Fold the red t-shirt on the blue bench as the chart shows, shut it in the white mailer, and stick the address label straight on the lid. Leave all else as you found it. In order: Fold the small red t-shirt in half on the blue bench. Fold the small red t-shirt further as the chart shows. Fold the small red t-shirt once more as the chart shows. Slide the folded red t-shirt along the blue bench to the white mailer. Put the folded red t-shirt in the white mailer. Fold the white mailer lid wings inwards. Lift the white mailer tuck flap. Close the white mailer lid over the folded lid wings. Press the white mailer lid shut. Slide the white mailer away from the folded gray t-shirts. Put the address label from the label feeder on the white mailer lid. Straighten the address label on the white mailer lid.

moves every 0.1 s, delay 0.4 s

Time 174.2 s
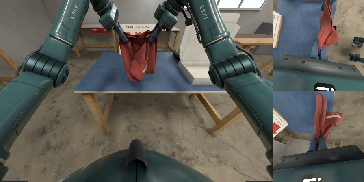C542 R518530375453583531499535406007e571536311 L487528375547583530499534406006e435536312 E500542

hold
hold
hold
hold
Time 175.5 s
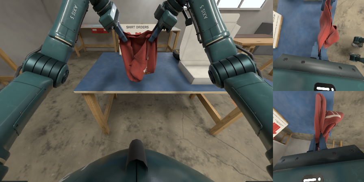C542 R518530375453583531499534406007e571536311 L487528375547583530499534406006e435536312 E500542

hold
hold
hold
hold
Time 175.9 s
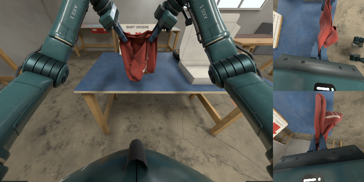C542 R518530375453583531499534406007e571536311 L487528375547583530499534406006e435536312 E500542

hold
hold
hold
hold
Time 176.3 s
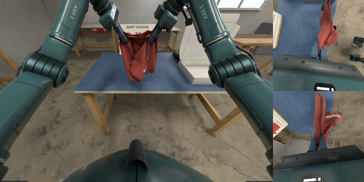C542 R518530375453583531499534406007e571536311 L487528375547583530499534406006e435536312 E500542

R500498498 L500498498
R500497495e505498499 L500497495e495498499
R500495492e508497498 L500495492499500500500e492496498
R501494489e509496498 L499494490e492495499
R500493488499500500500e510495498 L499493488e490495497
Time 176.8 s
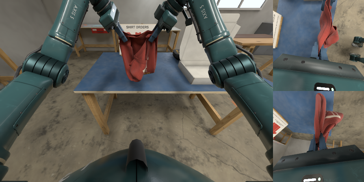C542 R518530375453583531499534406007e571536311 L487528375547583530499534406006e435536312 E500542

R500492487e511493497 L500493486e488494497
R500492486e512491496 L500492486499500500500e488492497
R500493486499500500500e512491496 L500492486e489491497
R500492486e512490496 L500492487e489490496
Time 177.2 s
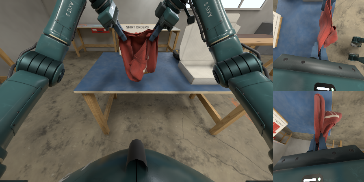C542 R518528371453583531499534406007e574535310 L487526371547583529499533406006e432534312 E500542

R500492486498500501500e511490495 L500493487499500500500e489490496
R500492486 L499493486e488491495
R500493487 L499492486e490490496
R500492487e506493497 L499492487499501500500e492492496
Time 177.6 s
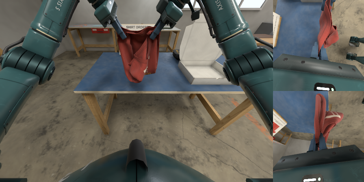C542 R518524365453583530499533406007e579532309 L487523365547583529499533406006e427531310 E500542

R501492487499500500500e509490495 L500493487e495494497
R501493486e508491495 L500493486499500500500e493493497
R500493486499499500500e507491496 L500492486e492490495
R500493487e506491495 L500493488e494492497
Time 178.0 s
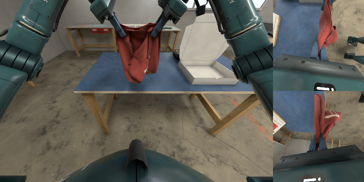C542 R518521359453583529499532405007e582529307 L487520359547584528499532405006e422527309 E500542

R500494489499500500500e505492496 L500494489499500500500
R500495491e504494497 L500495491
R500496493499500500500 L499496494
L499498496
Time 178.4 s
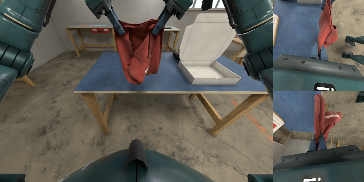C542 R518518353453584528499531405007e586525305 L487517354547584527499531405006e419524307 E500542

hold
hold
hold
hold
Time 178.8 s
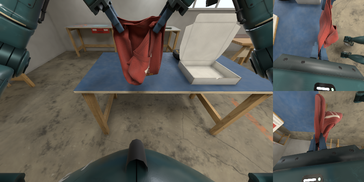C542 R518516350453584527499531405007e588522304 L487515350547584527499531405006e418522306 E500542

hold
hold
hold
B500499500
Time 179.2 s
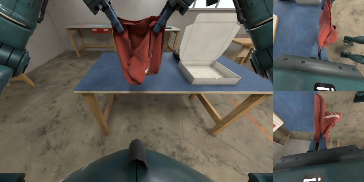C542 R518516350453584527499530405007e588522304 L487515350547584527499531405006e418522306 E500542

B501497500
B503495500
B504492500
B504489500
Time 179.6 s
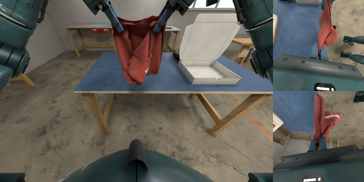C542 R518516350453584527499530405007e588522304 L487515350547584527499531405006e418522306 E500542

B505487500
B506485500
B507483500
R500500500 B508480500
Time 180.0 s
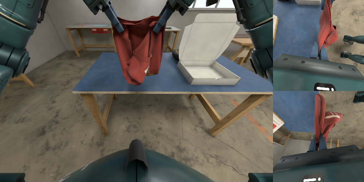C542 R518516350453584527499530405007e587522303 L487515350547584527499531405006e417522306 E500542

B509478499
B510476499
B511474500
B512472500
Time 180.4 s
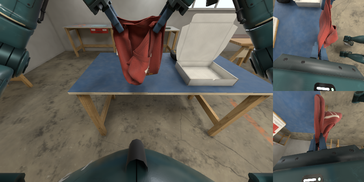C542 R518516350453584527499530405007e587522303 L487515350547584527499531405006e417522306 E500542

B513471500
B513469500
B513467500
B514466499
